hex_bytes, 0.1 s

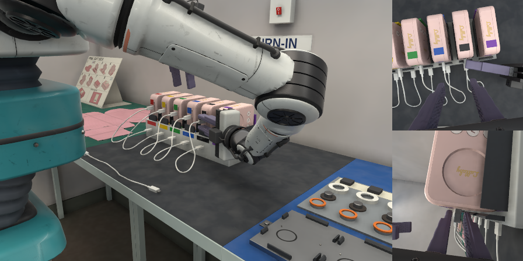R 20 232 890, -43 0 90, 0 100 0, 23. L -36 113 889, 13 98 13, 69 1 -73, 50. Base. Camera 349, 0 28 96, 100 0 0

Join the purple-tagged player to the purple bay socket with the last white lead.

7FD80079F800800800D247D17C781880E7FF7AD9C4800800800
